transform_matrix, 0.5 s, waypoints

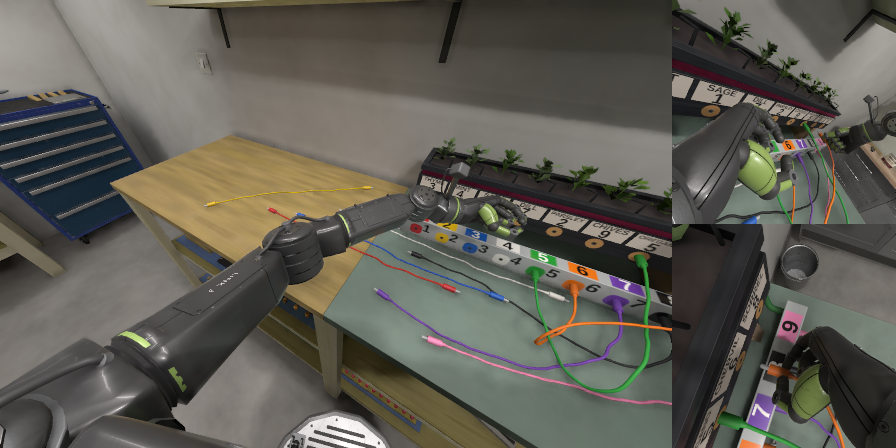R 458 -620 110, 54 33 -78, -34 -76 -55, 2, tips 18 35 106, 18 58 108, 6 45 63, -10 43 56, -22 42 51. L 515 -309 175, -51 -83 -21, -85 53 -1, 9, tips 18 -30 107, 18 -63 107, 6 -44 74, -10 -40 66, -21 -39 60. Base. Camera 104 12 504, 72 15 -68, 20 -98 0
right matrix: 0.771 -0.344 0.537 0.458 -0.565 -0.758 0.326 -0.620 0.295 -0.554 -0.778 0.110; gripper: 0.002; thumb: 0.018 0.035 0.106; index: 0.018 0.058 0.108; middle: 0.006 0.045 0.063; ring: -0.010 0.043 0.056; little: -0.022 0.042 0.051
left matrix: -0.122 -0.849 -0.514 0.515 -0.177 0.529 -0.830 -0.309 0.977 -0.011 -0.215 0.175; gripper: 0.009; thumb: 0.018 -0.030 0.107; index: 0.018 -0.063 0.107; middle: 0.006 -0.044 0.074; ring: -0.010 -0.040 0.066; little: -0.021 -0.039 0.060
base: 0.000 0.000 0.000

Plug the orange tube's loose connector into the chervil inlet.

right matrix: 0.771 -0.343 0.537 0.459 -0.565 -0.758 0.326 -0.617 0.295 -0.555 -0.778 0.110; gripper: 0.000; thumb: 0.018 0.040 0.104; index: 0.019 0.052 0.105; middle: 0.006 0.044 0.063; little: -0.021 0.041 0.051
left matrix: -0.122 -0.849 -0.515 0.516 -0.175 0.529 -0.830 -0.307 0.977 -0.011 -0.214 0.176; middle: 0.006 -0.043 0.074; little: -0.021 -0.039 0.059
